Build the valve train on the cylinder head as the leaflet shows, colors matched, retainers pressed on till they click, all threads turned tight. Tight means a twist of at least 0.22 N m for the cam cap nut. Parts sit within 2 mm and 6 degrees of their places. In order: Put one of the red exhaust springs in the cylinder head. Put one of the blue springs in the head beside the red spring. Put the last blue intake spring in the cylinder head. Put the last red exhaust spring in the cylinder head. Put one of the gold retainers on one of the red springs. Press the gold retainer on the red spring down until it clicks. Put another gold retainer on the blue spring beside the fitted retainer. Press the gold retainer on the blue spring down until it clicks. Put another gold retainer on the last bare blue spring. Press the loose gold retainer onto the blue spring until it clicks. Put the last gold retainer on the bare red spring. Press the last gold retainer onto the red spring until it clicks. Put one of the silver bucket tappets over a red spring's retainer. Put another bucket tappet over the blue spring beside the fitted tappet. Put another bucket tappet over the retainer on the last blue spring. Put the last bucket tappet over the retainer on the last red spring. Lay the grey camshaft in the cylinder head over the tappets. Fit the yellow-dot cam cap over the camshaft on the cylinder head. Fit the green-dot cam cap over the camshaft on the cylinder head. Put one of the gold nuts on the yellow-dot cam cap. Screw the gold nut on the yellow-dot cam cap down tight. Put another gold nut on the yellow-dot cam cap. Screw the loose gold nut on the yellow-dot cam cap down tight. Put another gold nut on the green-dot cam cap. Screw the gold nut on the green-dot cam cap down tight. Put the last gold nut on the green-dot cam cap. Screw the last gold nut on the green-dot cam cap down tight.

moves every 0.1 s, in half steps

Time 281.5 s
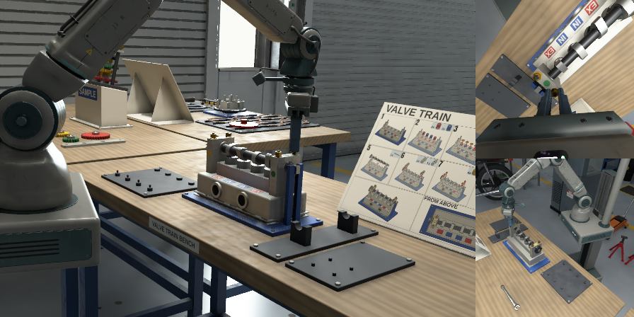C513 R533569571500600500503500600012e466473527

hold
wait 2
R500500500500550500500
R500500500500598500500
R498500501500614500500
R500500500500616500500
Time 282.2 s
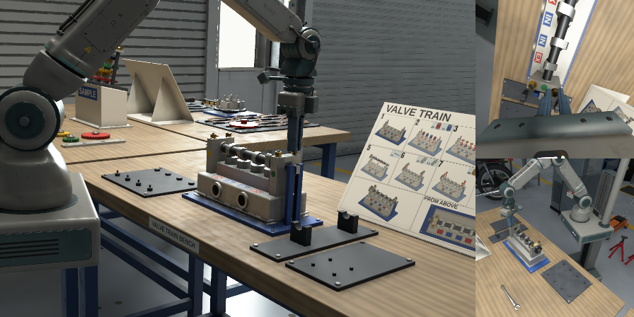C513 R533569571500600500558500581012e464472530

R500500500500618500500
R500500500501618502500
R500500500501616502500
R498500501500616500500e484498534
R498500501501618502500
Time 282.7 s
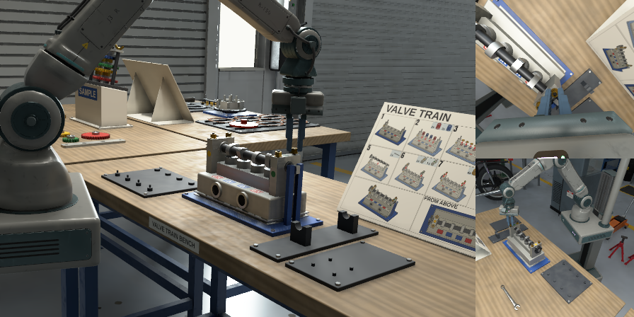C513 R533569571501600500599499484012e460471538

R498500501501618502500
R498500501499616503500
R498500501499616503500
R498500501501616502500
R498500501501616502500
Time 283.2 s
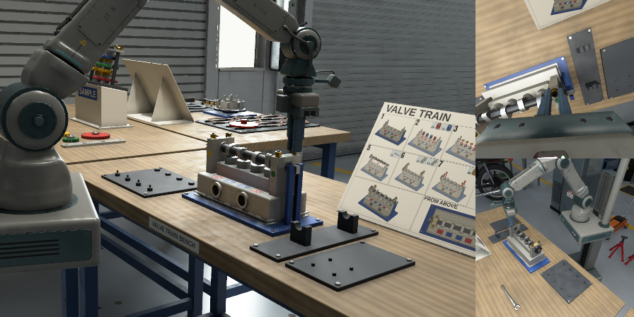C513 R533569571501600499540499408012e457472546

R498500501501618502500
R498500501501618502500
R498500501501616502500
R498500501501616502500e488508534
R498500501503618501500
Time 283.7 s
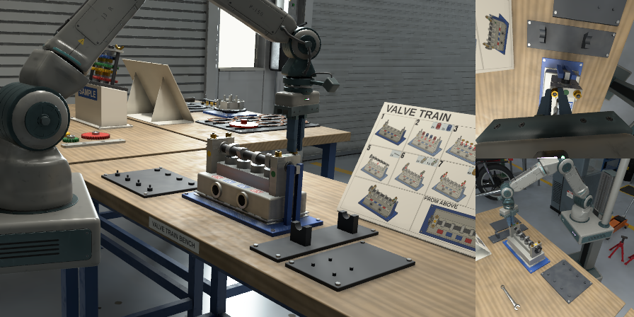C513 R533569571500600499436499423012e454474554

R499500503501618502500
R499500503501616502500
R499500503501612502500
R499500503501598502500
R499500503501578502500
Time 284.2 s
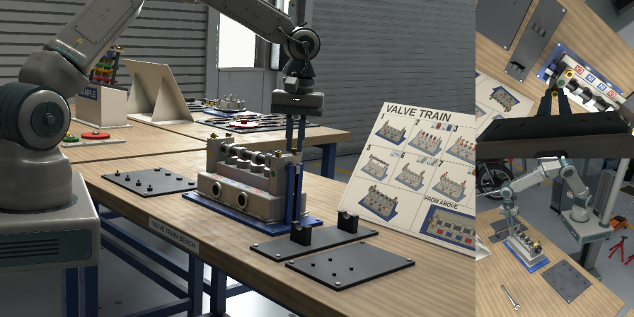C513 R532569571500600500404500529012e451477562

R499500503500552500500
R499500503500528500511
R499500503500512500500
hold
hold
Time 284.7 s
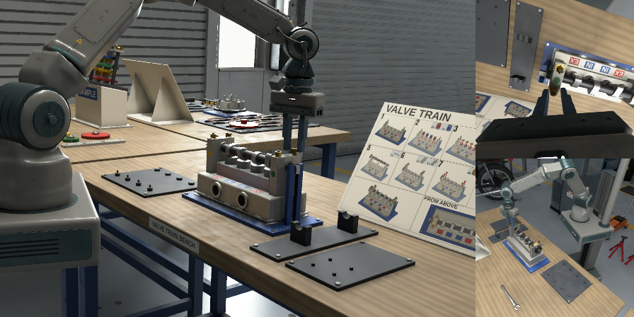C513 R532569572500600500415500553023e450478564

R502500496
hold
hold
hold
R500500500502450499500
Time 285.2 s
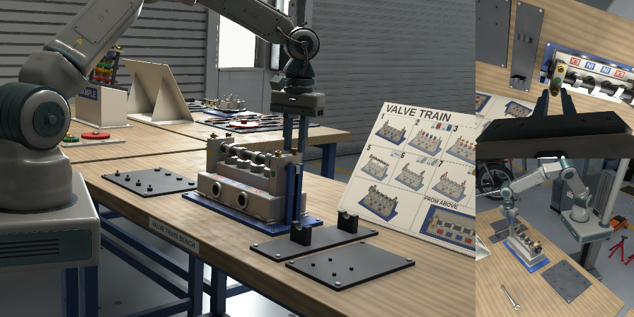C513 R532569571500600500413500549023e450478564

R500500500502402499500
R499500498500386500500
R500500500499384498500e507492474
R500498500499382498500
R499498498500382500500
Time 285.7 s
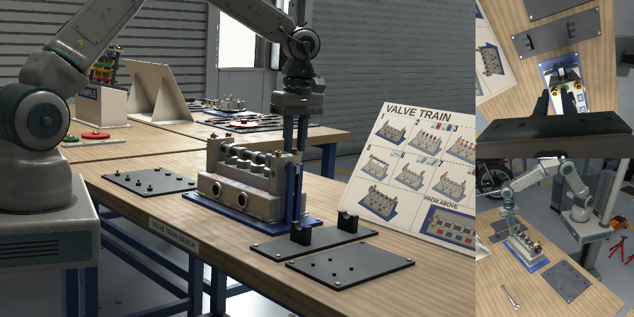C513 R532569571500600499416500445023e453475556

R499500498500382500500
R500500500502382499500
R499500503502384499500
R500500500499384498500
R500500500499384498500
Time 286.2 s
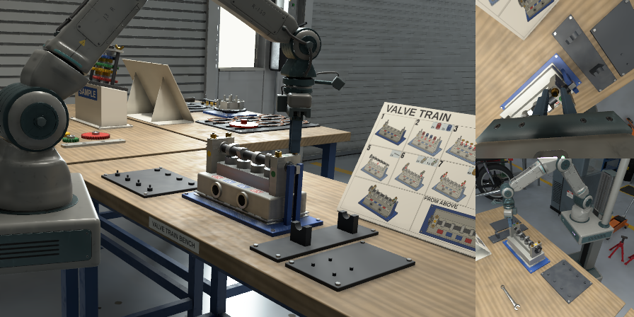C513 R532569571500600500512500401023e456472548

R500498500500384500500
R500498500500382500500
R500500500499382498500
R499500498501384497500
R499500498500384500500
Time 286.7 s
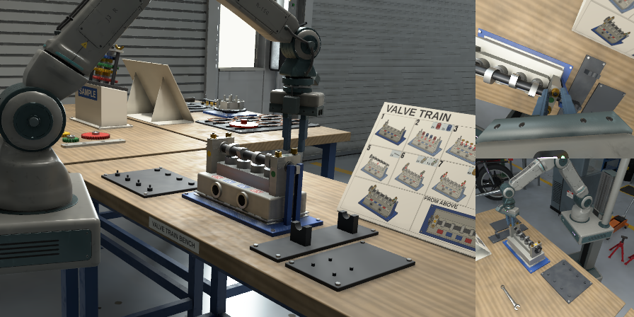C513 R532569571501600500594499467023e459472540

R500500500500382500500
R501502502500382500500
R500500500499384498500
R501500497499384498500e509500477
R499500498500384500500
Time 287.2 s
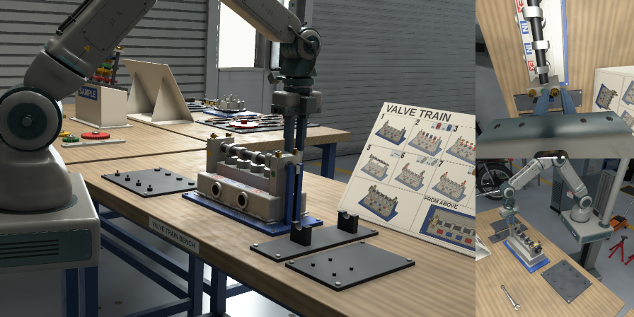C513 R532569571500600500572500570023e463472533

R500500500500386500500
R502500499502400499500
R499500498500422500500
R499500498500450500500
R500500500500472500477
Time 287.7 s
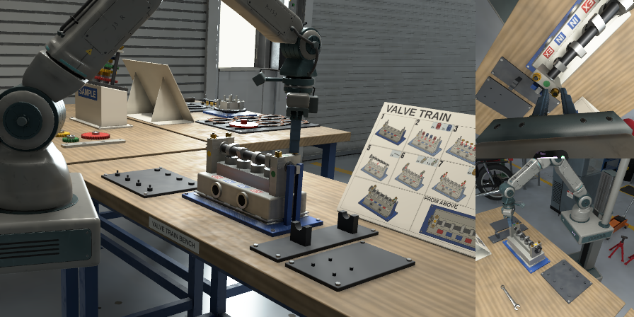C513 R533569571500600500507500600018e465473527

R500500500500488500500
hold
hold
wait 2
R500500500500550500500
R500500500500598500500
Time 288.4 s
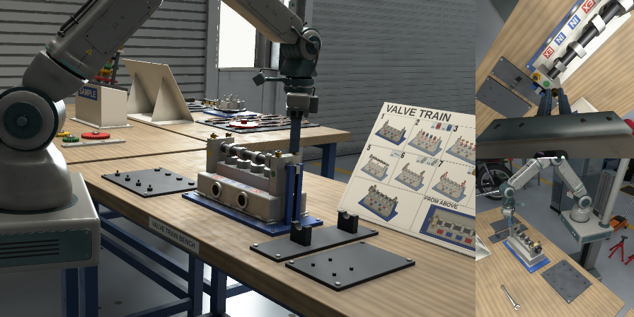C513 R533569571500600500518500598012e465473527

R500500500500616500500
R500500500500616500500
R500500500501616502500
R500500500501618502500
R500500500500618500500
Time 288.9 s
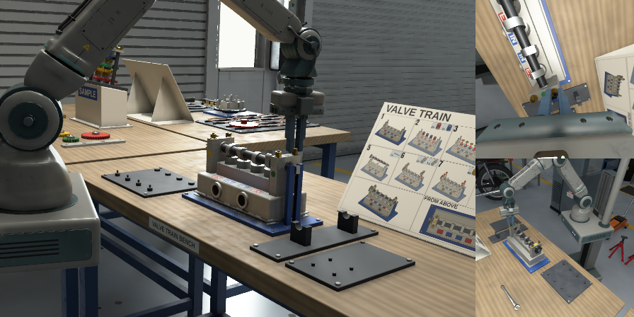C513 R533569571500600500596500528012e461472535

R498500501498616501500e484498534
R498500501499616503500
R498500501501616502500
R498500501501616502500
R498500501501618502500
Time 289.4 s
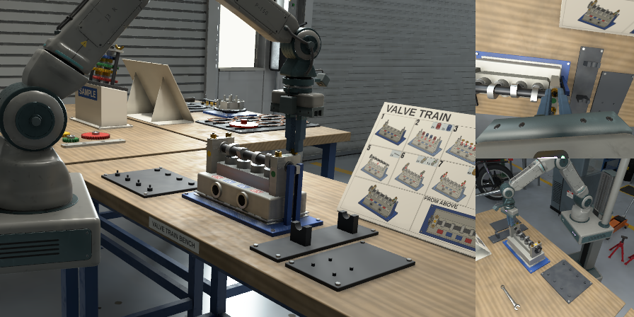C513 R533569571501600500568499427012e458472543

R498500501501618502500
R498500501501616502500
R498500501501616502500
R498500501501618502500
R498500501501618502500e488508534
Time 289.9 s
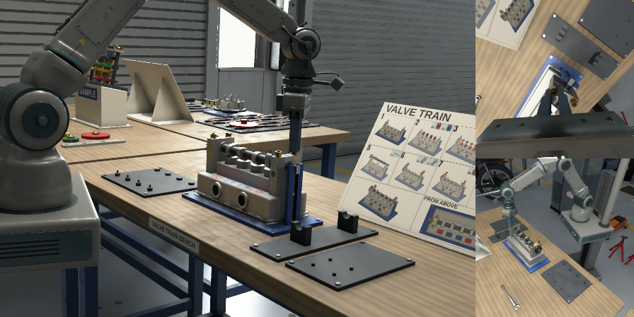C513 R533569571500600499464499407012e455473550

R498500501501616502500
R499500503501616502500
R499502503501616502500
R499502503501616502500
R499502503501614502500
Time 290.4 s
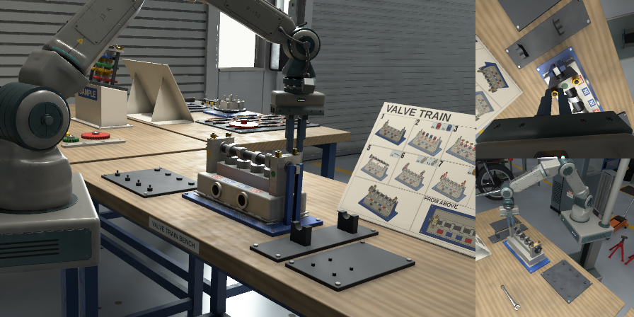C513 R532569571500600499400500490012e452475559

R499502503501600502500
R499502503501578502500
R499502503501550502500
R499502503500528500511
R499502503500512500500
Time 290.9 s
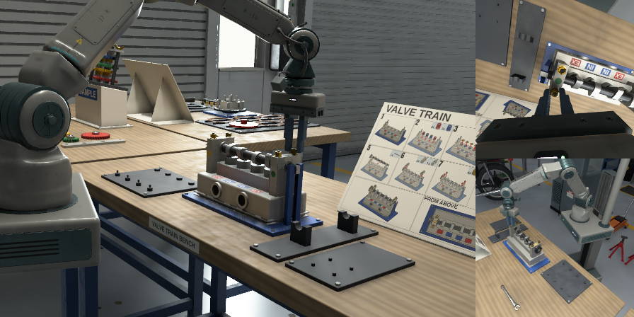C513 R532570571500600500414500552023e450478564

hold
R502500496
hold
hold
hold
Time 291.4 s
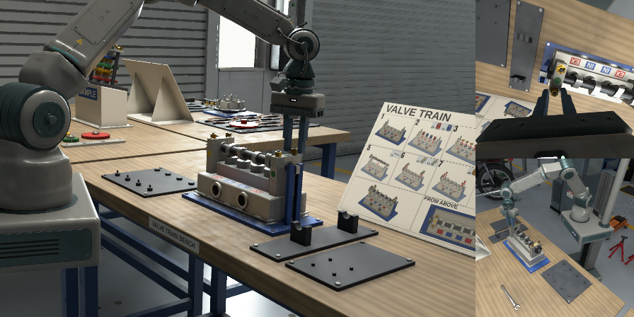C513 R533570571500600500415500553023e451478564

R499500498500452500500e502496492
R499500498502402499500
R499498498502384499500
R502498499499384498500
R500498500499384498500
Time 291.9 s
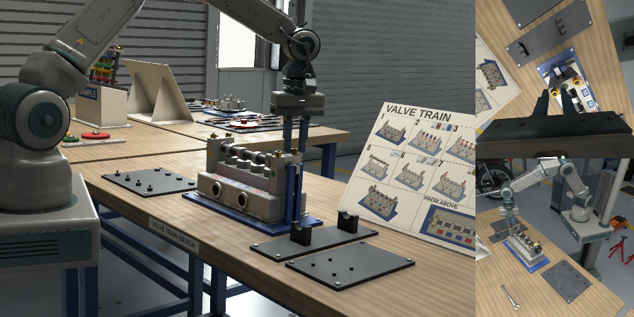C513 R533570571500600500403500476023e453475558

R500498500500382500500
R499500498502382499500
R500500500501382497500
R498500501499384498500
R498500501499384498500
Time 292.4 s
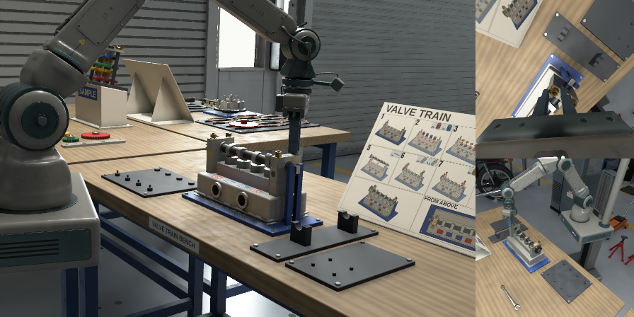C513 R532570571500600500490500401023e455473549

R501500502500384500500
R500498500500382500500
R502500499500382500500
R500500500499384498500
R500500500499384498500
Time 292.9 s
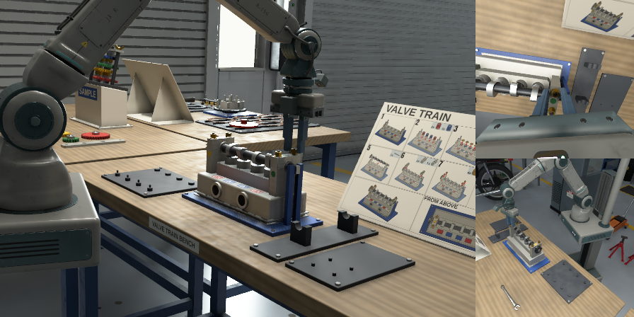C513 R532570571500600500585499447023e459472541

R499500498500384500500
R499500498500382500500e509500477
R500500500500382500500
R500500500500384500500
R501500497502384499500
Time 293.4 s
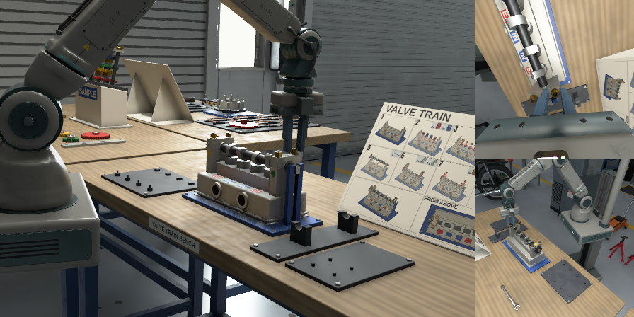C513 R532570571500600500590500543023e462472534

R501500497502384499500
R500500500499386498500
R500500500499400498500
R500500500500422500500
R499500498500450500500
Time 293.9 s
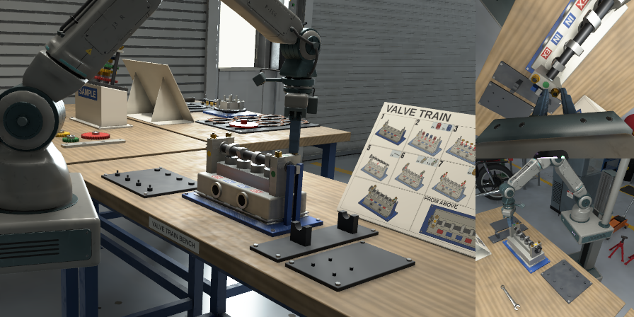C513 R532570571500600500516500599023e465473527

R500500500500472500477
R498500501500488500500
R500500500
hold
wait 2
R500500500500548500500
